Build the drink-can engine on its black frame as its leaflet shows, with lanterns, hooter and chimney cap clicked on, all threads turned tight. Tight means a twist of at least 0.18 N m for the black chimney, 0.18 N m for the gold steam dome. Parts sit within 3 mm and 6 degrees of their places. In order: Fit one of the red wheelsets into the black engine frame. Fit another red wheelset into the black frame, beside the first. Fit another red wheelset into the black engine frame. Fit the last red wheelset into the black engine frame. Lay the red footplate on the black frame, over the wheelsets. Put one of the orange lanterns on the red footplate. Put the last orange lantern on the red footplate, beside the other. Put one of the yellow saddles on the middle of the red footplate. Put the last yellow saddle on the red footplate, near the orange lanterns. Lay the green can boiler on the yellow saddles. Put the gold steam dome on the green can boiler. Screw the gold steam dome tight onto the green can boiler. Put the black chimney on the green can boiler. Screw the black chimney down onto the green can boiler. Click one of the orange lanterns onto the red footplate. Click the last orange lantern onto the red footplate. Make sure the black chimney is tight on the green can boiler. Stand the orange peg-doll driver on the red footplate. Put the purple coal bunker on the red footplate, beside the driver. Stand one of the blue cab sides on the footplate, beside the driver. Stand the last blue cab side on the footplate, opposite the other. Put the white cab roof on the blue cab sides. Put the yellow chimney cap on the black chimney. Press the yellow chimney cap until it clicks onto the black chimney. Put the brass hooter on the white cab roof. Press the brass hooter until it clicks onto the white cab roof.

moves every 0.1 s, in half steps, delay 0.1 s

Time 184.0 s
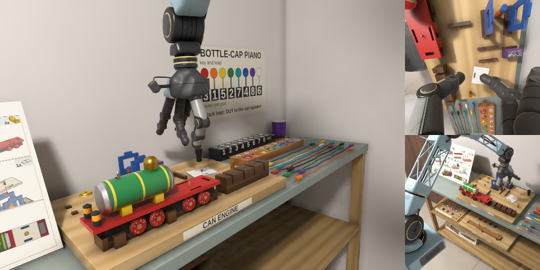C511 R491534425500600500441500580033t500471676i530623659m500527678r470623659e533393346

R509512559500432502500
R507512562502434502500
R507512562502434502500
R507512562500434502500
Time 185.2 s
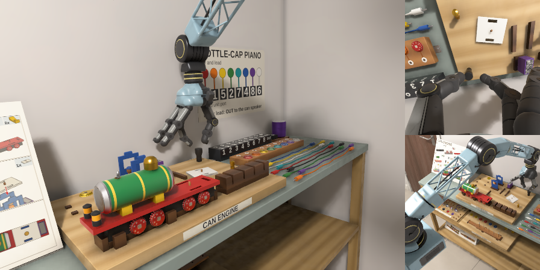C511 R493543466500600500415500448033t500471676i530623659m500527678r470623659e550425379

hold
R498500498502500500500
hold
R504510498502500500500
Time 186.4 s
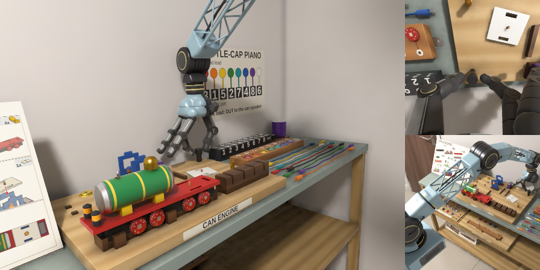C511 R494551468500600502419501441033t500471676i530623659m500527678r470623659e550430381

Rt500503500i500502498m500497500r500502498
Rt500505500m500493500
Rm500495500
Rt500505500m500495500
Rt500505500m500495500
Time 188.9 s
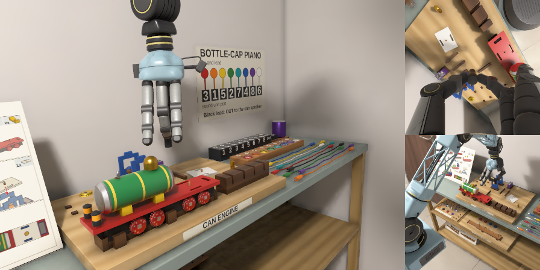C511 R478524408501600501507501400018t500478675i530605672m500519677r470602674e553386355

R472488400496452500500
R472488398498452500500
R472488398498454498500
R472490398496454498500e488484471
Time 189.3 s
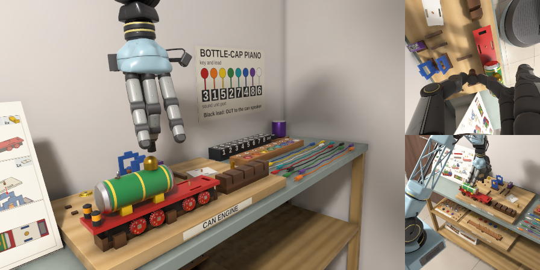C511 R472521386502600500542500409018t500478675i530605672m500519677r470602674e553380349

R472492400496452500500
R475496410498456500500
R478502422498464500500
R486504447498476500500
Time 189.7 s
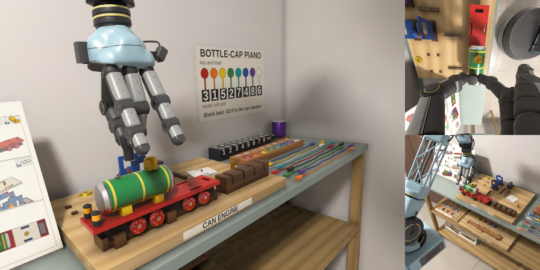C511 R466520365502600500570498429018t500478675i530605672m500519677r470602674e550377343

R494500476498488500500
hold
hold
hold
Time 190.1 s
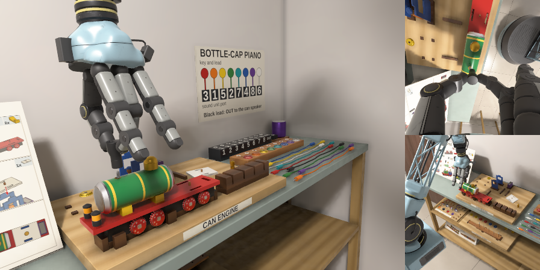C511 R464520358503600500578498437018t500478675i530605672m500519677r470602674e549377341

R499506508496500502500
R499512514493500507500
R499510512
R500502504
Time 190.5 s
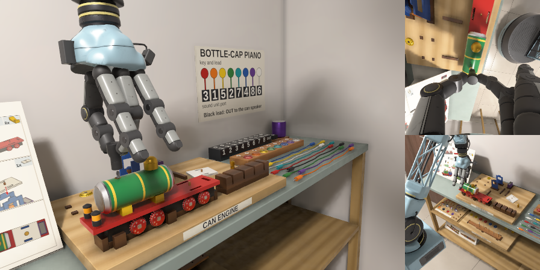C511 R464521359501600497578497437018t500478675i530605672m500519677r470602674e550378344

hold
hold
hold
hold
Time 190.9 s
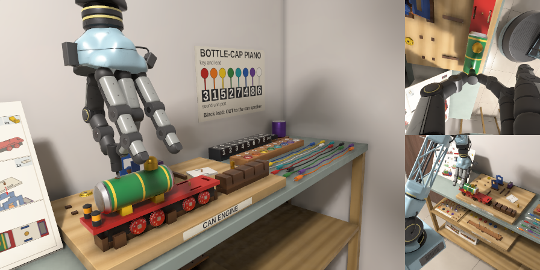C511 R463522360500600496578498437018t500478675i530605672m500519677r470602674e551379345

R502502500
R502504500
R502506500
R500506500
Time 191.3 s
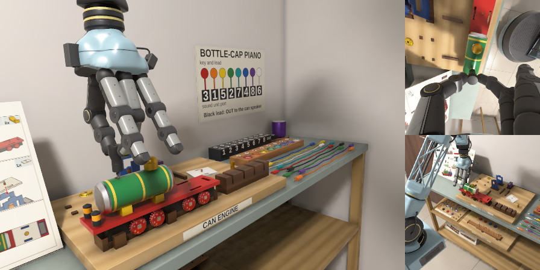C511 R464522360500600496578498437018t500478675i530605672m500519677r470602674e551379345

R500508500
R500510500
hold
hold
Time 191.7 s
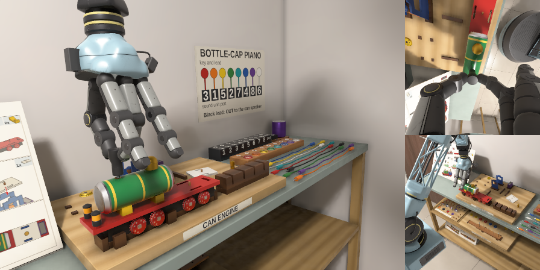C511 R464524360500600496578498437018t500478675i530605672m500519677r470602674e550380346

hold
hold
R500502500504510500500
R500504500508526499500
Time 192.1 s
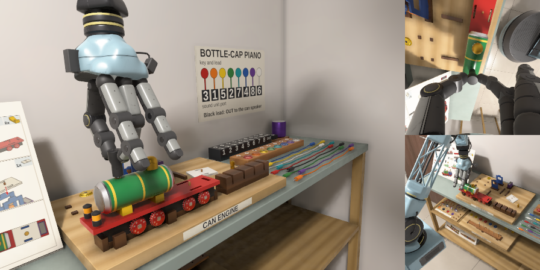C511 R464524359500600496578498437018t500479675i530605672m500519677r470602674e550380346

R500504500506556500500
R500504500502584500500
R500506502500598500500
R500506502500602500500
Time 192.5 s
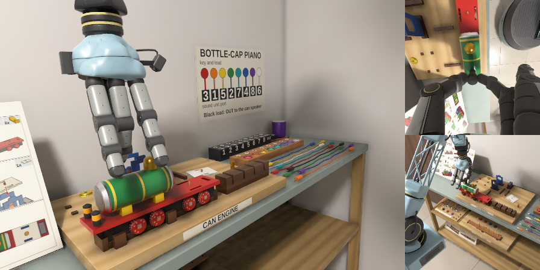C511 R463524359499600500549500413018t500479675i530606672m500519677r470602674e546377339

R500506502502602498500
R500506502502600498500
R500506502500600500500e470494452
R502506502500602500500
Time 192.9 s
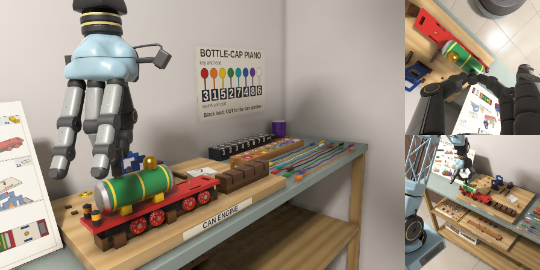C511 R463524359499600500477500403017t500479675i530606672m500519677r470602674e541375330

R502506502500602498500
R502506502500602498500
R502506502500602498500
R504508502502602498500
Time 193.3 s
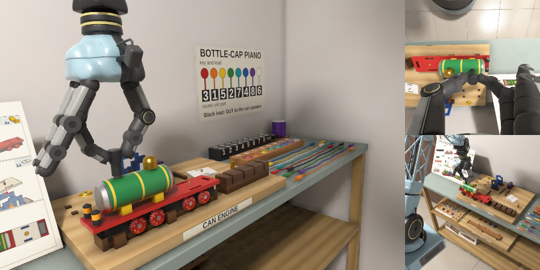C511 R463524359499600500417499445017t500479674i530606672m500520677r470602674e536374321

R504508504500600498500
R504508504500600498500
R504508506500602498500
R506508503500602498500
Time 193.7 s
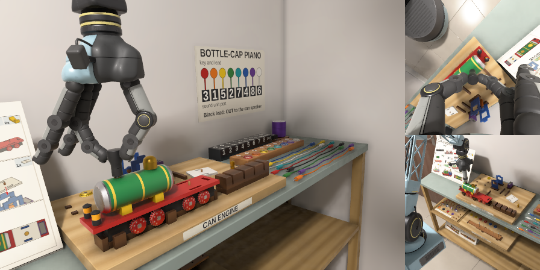C511 R463524359499600500401499516017t500479674i530606672m500520677r470602674e531374313

R506508503500602498500e470510456
R506508505500602498500e468512454
R506508505500602498500e470514458
R506508505500602498500e471514460
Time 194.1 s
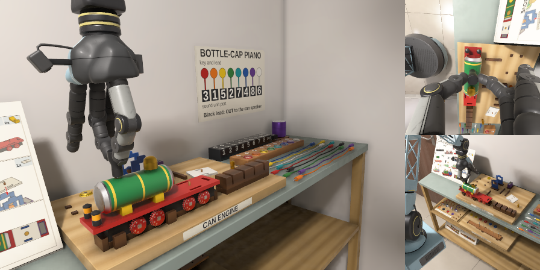C511 R463524359499600500439499579017t500479674i530606672m500520677r470602674e525375303

R506508505500602498500e471516460
R506508505500600500500e473518460
R506508505500600500500
R506508503500602498500
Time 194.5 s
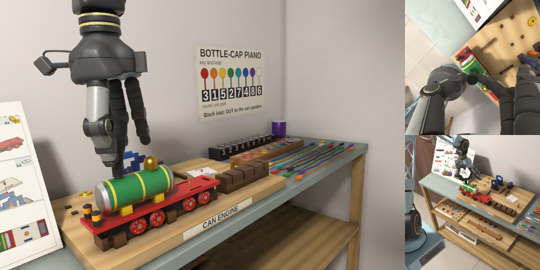C511 R463524359499600500509500600017t500478675i530606672m500519677r470602674e520378295

R506508503500600498500
R506508503500598500500
R504508504500576500500
R504508504500538498500
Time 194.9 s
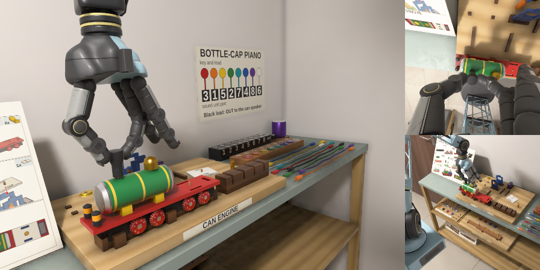C511 R463524359499600500573501568017t500478675i530606672m500519677r470602674e515382286

hold
hold
Rt500520492i500502499m500469486r500505497
Rt500507498i500501500m500489496r500502499
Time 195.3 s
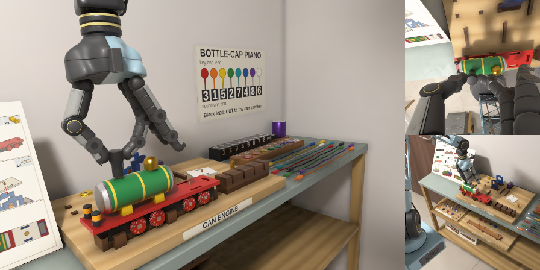C511 R463524359499600500584500555017t500478675i530606672m500519677r470602674e513383284

R504506502t500499500m500500501r500501500
Rm500501500r500499500
hold
Rt500500499m500501499r500497502
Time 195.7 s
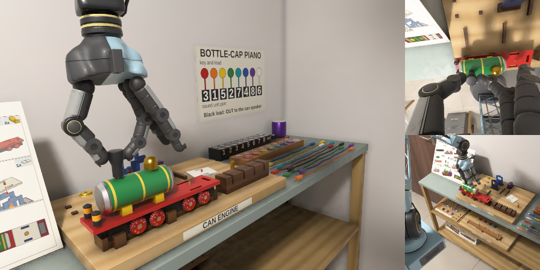C511 R463524360500600500584500555022t500475675i530606672m500520677r470601674e513383284

Rt500498500i500504498m500504500r500501500
Rt500493500i500509494m500509500r500510494
Rt500492501i500512491m500508501r500511493
Rt500493501i500513490r500515489
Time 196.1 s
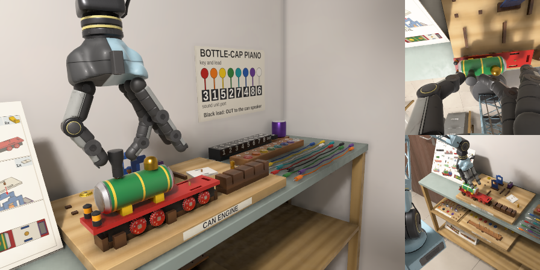C511 R463525360500600500584500555032t500471675i530611668m500526677r470606671e513384285

Rt500498501i500509492r500509493
Ri500507494m500501500r500507494
R500498500t500501500r500509493
R500496500i500503497
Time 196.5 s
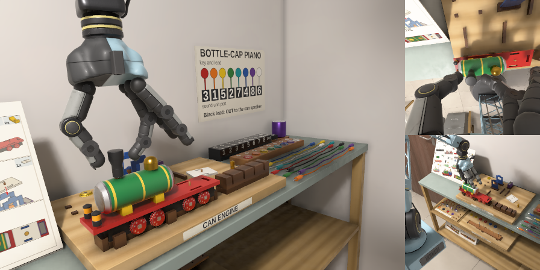C511 R463525360500600500584500555039t500467676i530622659m500529678r470618663e513384285

R500494500500498500500
R500490500500488500500r500502498
R500488500500474502500
R500486500500444502500
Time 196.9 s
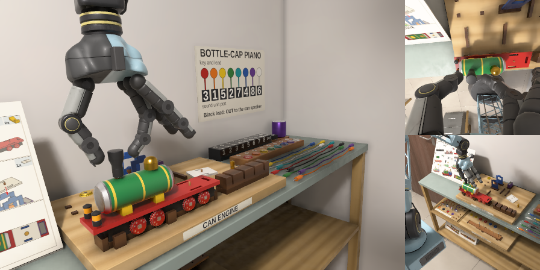C511 R463523359500600500580500560039t500467676i530624657m500529678r470624657e514383285

R502484500500418500500e524478526
R500488502500406500500e525478532
R500496500500402500500e525482538
R500498500500402500500
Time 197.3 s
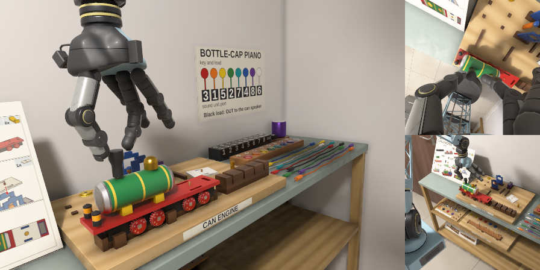C511 R463521359499600500531500595039t500467676i530624657m500529678r470624657e519378290

R502498500500404500500
R500498500500404500500
R502500500500404500500
R502500500500402500500
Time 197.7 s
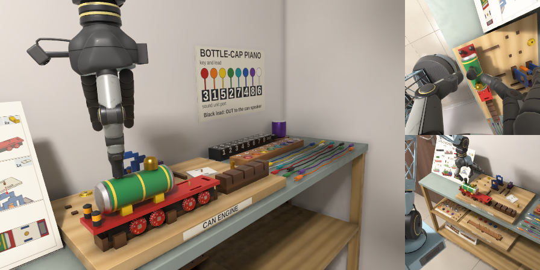C511 R463520359500600501460499592039t500467676i530624657m500529678r470624657e524375298

R500498500500400500500e523490538
R500498502498400500500
R500500500498400500500
R502500500500400502500
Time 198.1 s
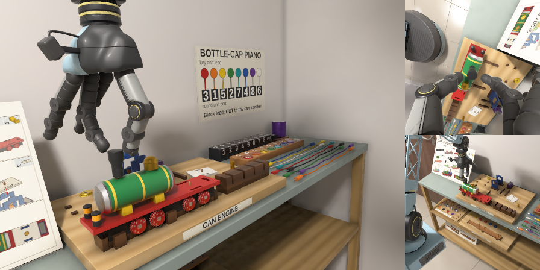C511 R463520360500600500408500540039t500467676i530624657m500529678r470624657e530373307

R502498500500400502500e523496534
R500498500500400500500
R498500502500398500500
R500500502500398500500
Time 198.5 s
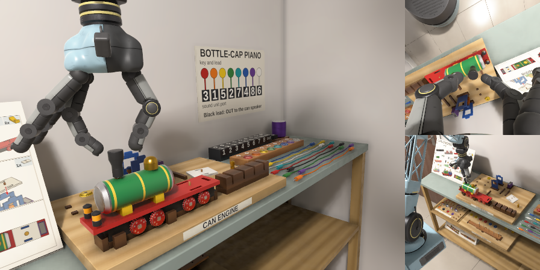C511 R463520359499600501406500465039t500467676i530624657m500529678r470624657e535372315

R502498502500400500500
R500498500500400500500
R500500500500398500500
R502500500500398500500e523504536
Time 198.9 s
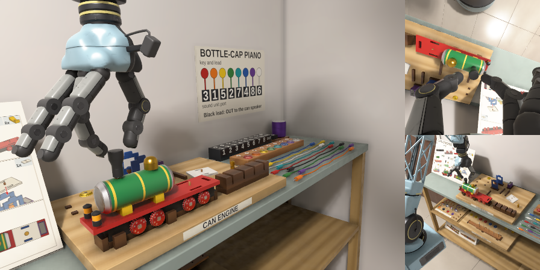C511 R463520360500600501456501410039t500467676i530624657m500529678r470624657e540372324

R502502500498400500500
R500508498498400502500
R498512502500400502500
R500512502500400502500
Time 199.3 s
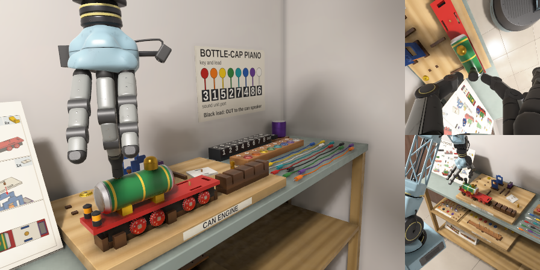C511 R463521359499600500531500405039t500467676i530624657m500529678r470624657e545374333

R500510498500398500500e517518541
R500512500500398500500e515518539
R500510500500416500500
R500506500500454502500
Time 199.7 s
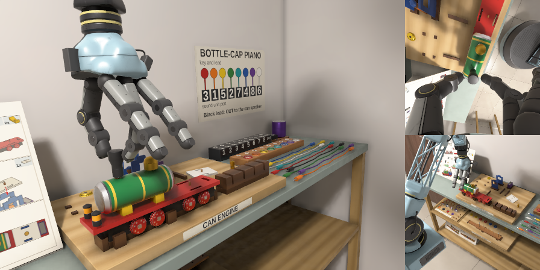C511 R463524360500600500588500452039t500467676i530624657m500529678r470624657e549378342

hold
R500498498500500500500
hold
hold
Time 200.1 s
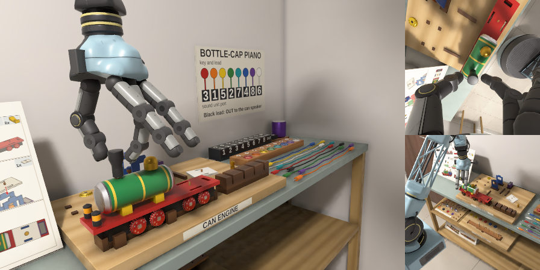C511 R463524359499600500593501463039t500467676i530624657m500529678r470624657e550379345

Rt500503500m500498501
Rt500507500m500495501
Rt500510500m500491500
Rt500511500m500494500
Rt500506500m500494500
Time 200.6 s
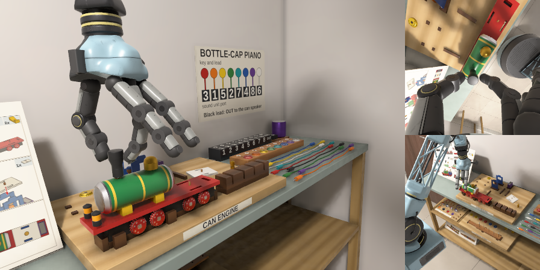C511 R463524359499600500593501463029t500473676i530624657m500525678r470624657e550379345

Rt500502499m500495499
Rt500510495i500497503m500481492r500495504
Rt500519492i500494505m500470486r500493506
R500500500500504500500t500520491i500493506m500469485r500492506
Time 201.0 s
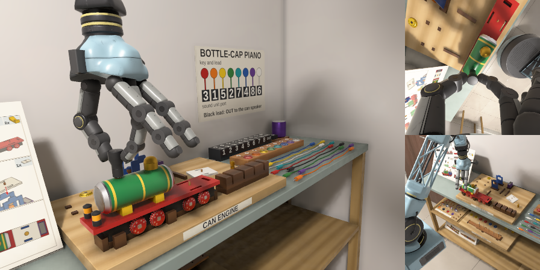C511 R463524359499600500593501463019t500478675i530623658m500520678r470622659e550379345

R500498500500512500500t500522490i500492506m500466483r500492506
R498498498500532500500i500492506r500492506
R498498498500564500500t500522490i500492505m500464482r500492505
R500498498500588500500t500523489i500492505m500462480r500492505
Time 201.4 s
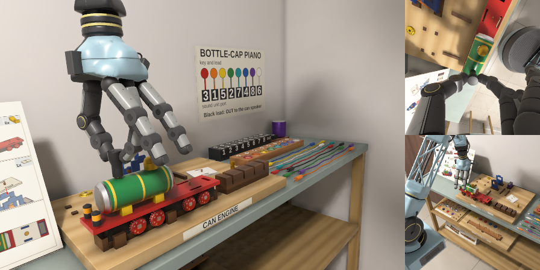C511 R463524359500600500585500447018t500479675i530613665m500520678r470612666e549379344

R500500500500598500500t500524489i500492505r500492505
R500500500500602500500i500492505r500492505
R500498500500602500500i500492504r500492504
R500500500500602500500i500492504r500491504
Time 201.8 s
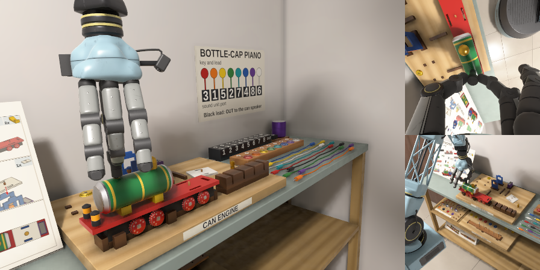C511 R463524359499600500527500404018t500479675i530604671m500520677r470602672e544376336

R500500500500602500500i500493504e472492452
R500500500500602498500
R500500500500602498500
R500500502500602498500
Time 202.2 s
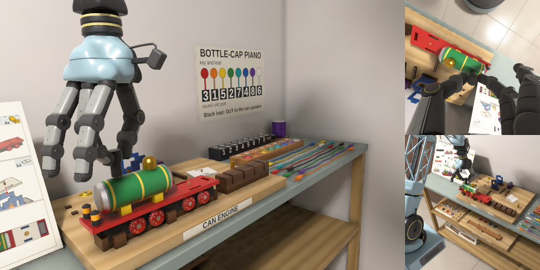C511 R463524359499600500452499412018t500479675i530596676m500520677r470595675e539374326

R502500502502602500500
R502500502502602500500
R502500502500602498500
R502500502500602498500e472504456
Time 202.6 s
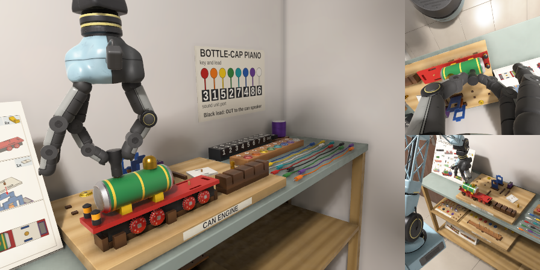C511 R463524359499600500405499470017t500479675i530596676m500520677r470595676e534374318

R502502502500602498500
R504502502500602500500
R504502504500602500500i500499500m500461479
R504500504500602498500e472508454
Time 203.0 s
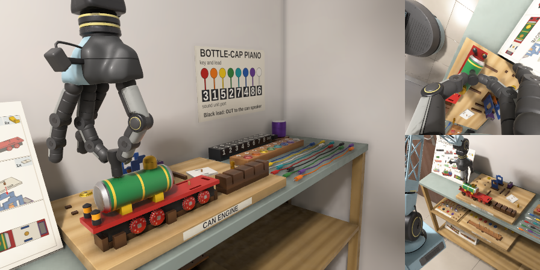C511 R463524359499600500410499544017t500480675i530596676m500520677r470595676e529374309

R504502504500602498500
R504504504500602498500
R506504503500600498500
R506502503500598500500
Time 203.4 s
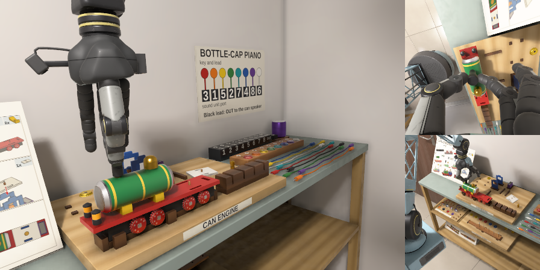C511 R462524359499600500466500594017t500479675i530594676m500520677r470595676e523376300

R506502503500598500500
R506504502500598498500e470520454
R504504502500598498500
R504504502500598498500
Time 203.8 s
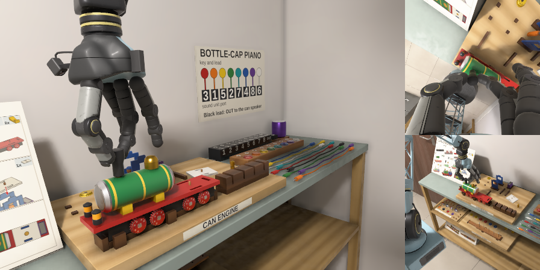C511 R463524359499600500538500593017t500479675i530595676m500520677r470595676e518379291

R504502502500596498500
R504500502500572500500
R502502502500532500500
R502500502
